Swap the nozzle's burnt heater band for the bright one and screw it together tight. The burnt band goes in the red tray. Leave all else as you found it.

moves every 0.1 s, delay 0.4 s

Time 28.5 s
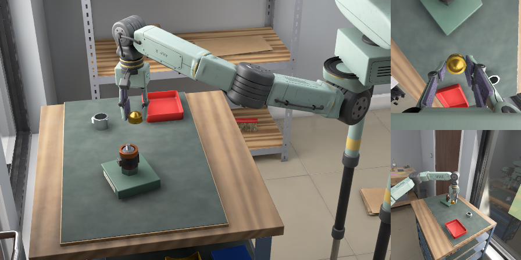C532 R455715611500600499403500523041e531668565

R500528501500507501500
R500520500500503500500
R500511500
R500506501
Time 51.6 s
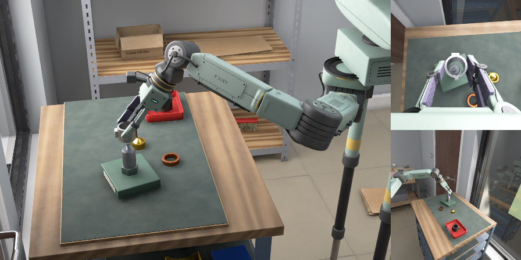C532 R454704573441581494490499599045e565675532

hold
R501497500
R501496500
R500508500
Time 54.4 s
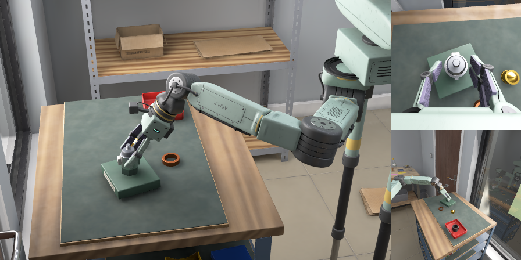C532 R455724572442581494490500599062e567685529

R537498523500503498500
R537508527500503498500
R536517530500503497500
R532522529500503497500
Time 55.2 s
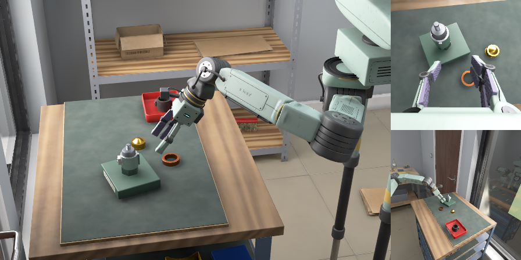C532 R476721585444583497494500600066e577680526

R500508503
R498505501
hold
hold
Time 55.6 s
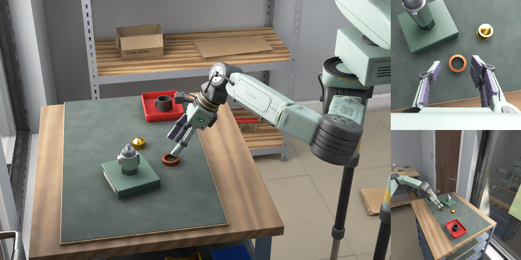C532 R484729594445584498497500600066e576682526

hold
R495507500
R491513500
R491514501
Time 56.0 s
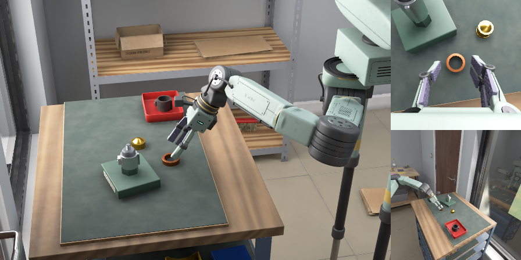C532 R484732595446584499497500600066e575683526

R494510500
R496506500
R497504500
hold
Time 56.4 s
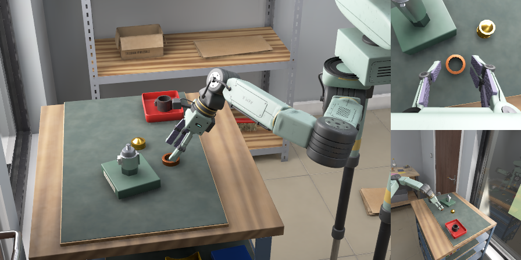C532 R482734595446584499497500600066e573684526

hold
hold
R500500500500500500476
hold
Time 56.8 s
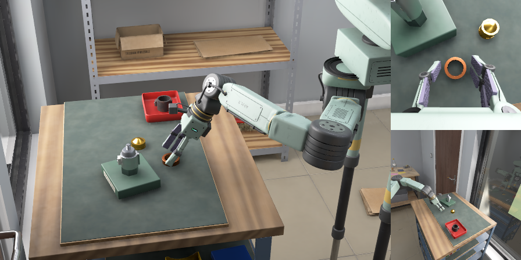C532 R480737595446584499497500600066e572685527

hold
hold
hold
hold
hold
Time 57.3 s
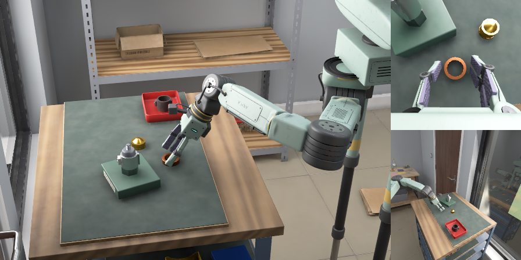C532 R480738595446584499497500600061e571685527

hold
hold
hold
R499486499
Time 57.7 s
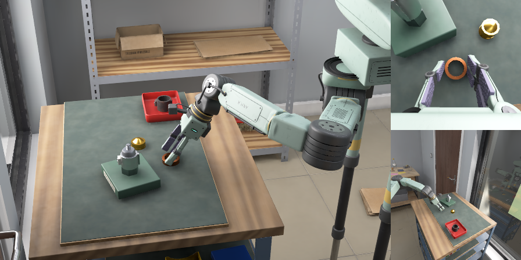C532 R480738595446584499497500600050e571685527

R497471497500499500500
R492458492
R486453488500498500500
R478453481500497500500
R472457477500497500500
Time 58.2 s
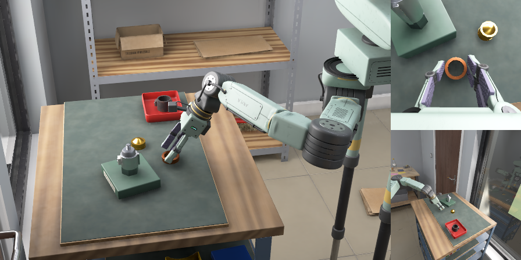C532 R480734595446584499497500600049e572685527

R468464473500497500500
R465470471
R465480470499498501500
R469491473499498501500
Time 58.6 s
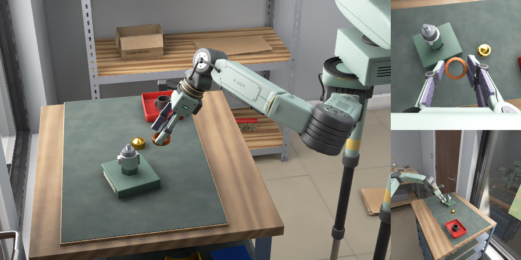C532 R473715588446584497494500600049e572677529

R478501481
R488509490
R496510497
R499508499
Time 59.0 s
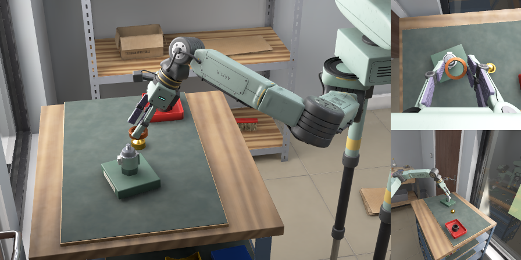C532 R458704576447585495491500600049e566674532

hold
hold
hold
R500498500
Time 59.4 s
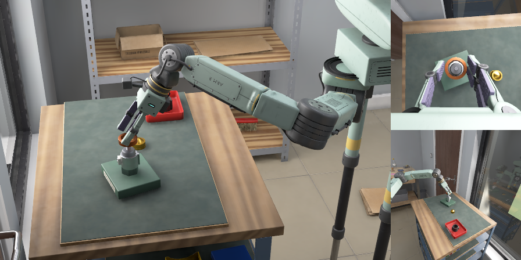C532 R454707572446584495490500600049e563675533

hold
R500507501
R500518501
R500521500
R501516500
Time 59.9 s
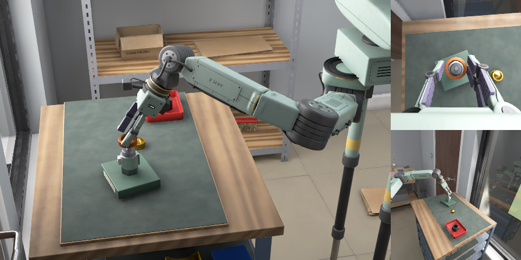C532 R454707572446584495490500600049e564676533

R501510500
R500505500
R500503499
hold
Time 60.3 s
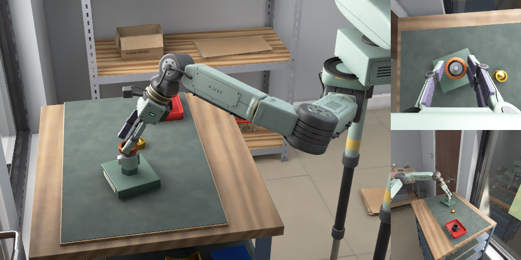C532 R454714572446584495490500600049e564678532

hold
R500501500500499500516
hold
hold
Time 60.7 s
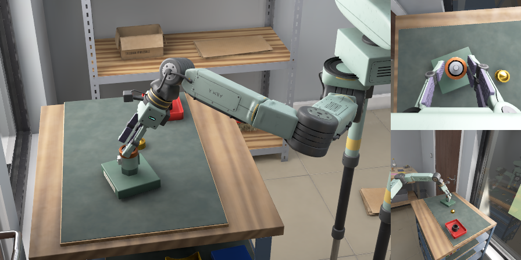C532 R454716572446584495490500600049e564680531

hold
hold
hold
hold
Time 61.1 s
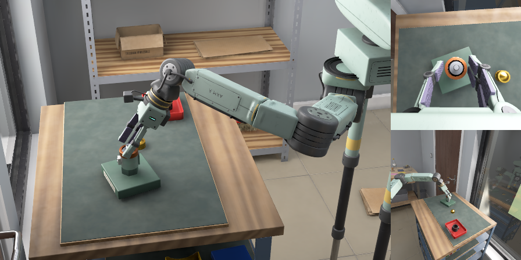C532 R454716572446584494489500599058e564680531

hold
R507490501500499499493
R514479503500497498500
R517475509501492495500
R516479514501488492500e490479513
R512486521502486491500e478490515
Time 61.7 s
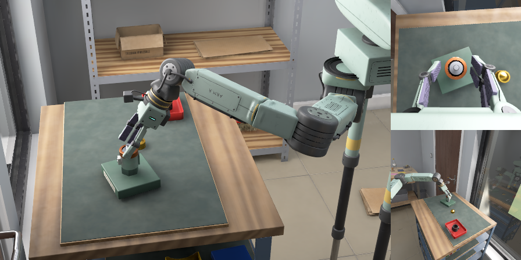C532 R454716572446584494489500599066e564680531

R508494526503485491500e471496518
R503503529503484490500e469495521
R500508529503484490500
R498512528504484491500
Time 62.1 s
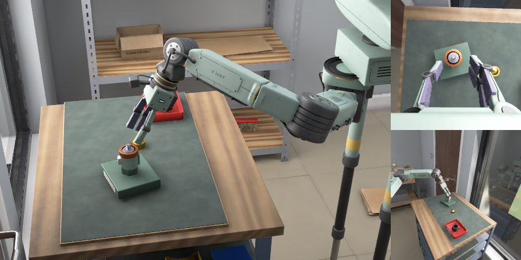C532 R461706577454588489476500597059e564672534

R496514526504484492500
R495516526505485492500
R494516525506485492500
R494517524507485492500
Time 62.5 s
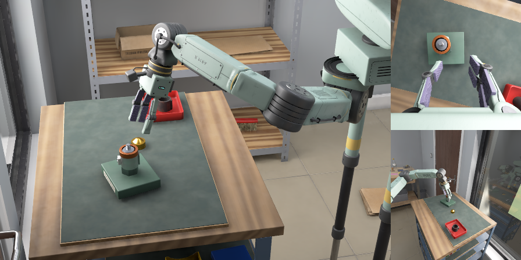C532 R462708589470594485455500589059e551670542

R494519523507484493500
R493519522507485494500
R493520522507485494500e483509516
R493520522506487495500e486509514
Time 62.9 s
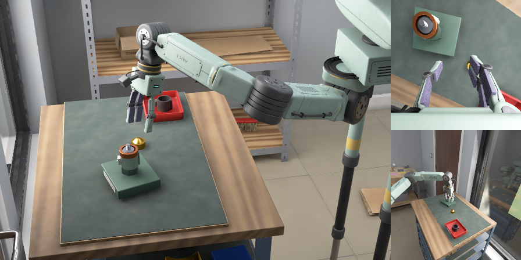C532 R460714599485598487435500576059e540671552

R493520520506489496500e488511511
R495517514504493498500
R497513508502497499500
R498509504
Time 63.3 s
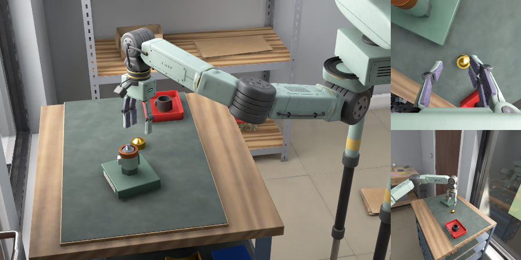C532 R457723609497600495420500560059e532675559

R499506501
hold
hold
R500500500
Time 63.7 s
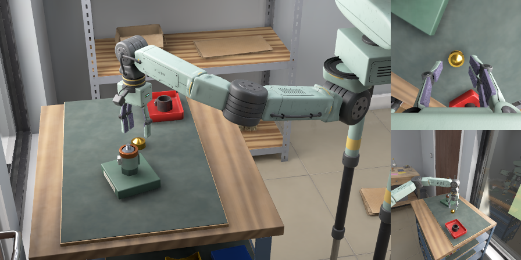C532 R455729614500600500415500553059e528679562

hold
R500502500
R500510500
R500518500
R500519500
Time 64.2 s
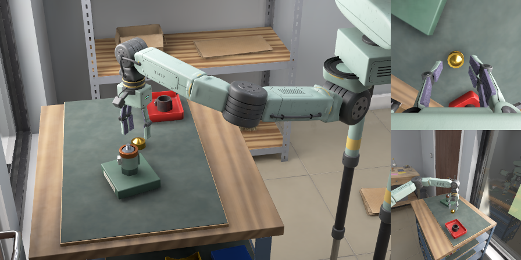C532 R455730614500600500415500553059e528679562

R500515501
R500510500
R500506500
hold
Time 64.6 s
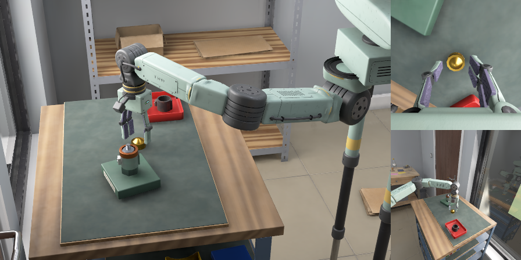C532 R455735614500600500415500553059e528681562

hold
hold
R500500500500500500476
hold
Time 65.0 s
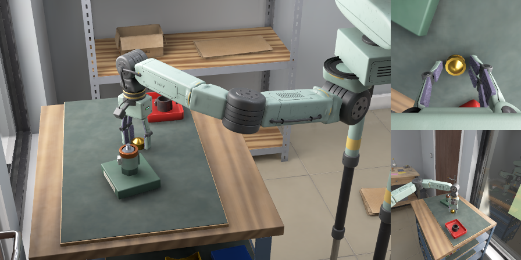C532 R455739615500600500415500553059e527683561

hold
hold
hold
hold
hold
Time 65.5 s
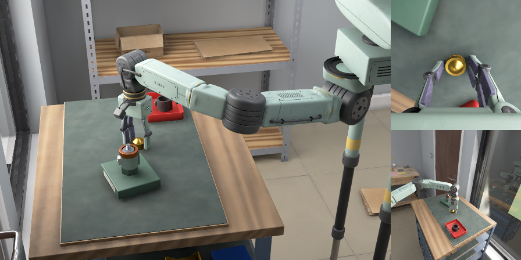C532 R455739615500600500415500553051e527684561

R500500500500500500490
hold
hold
hold
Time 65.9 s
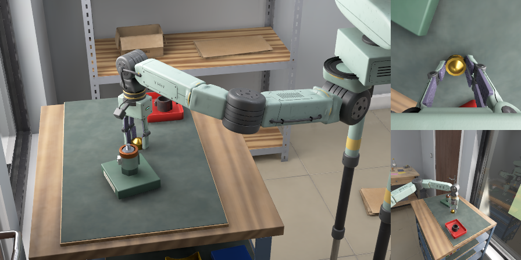C532 R455739615500600500415500553042e527684561

hold
R500487499500498500500
R500474498500495500500
R500468495500490500500
R500470491500485500500
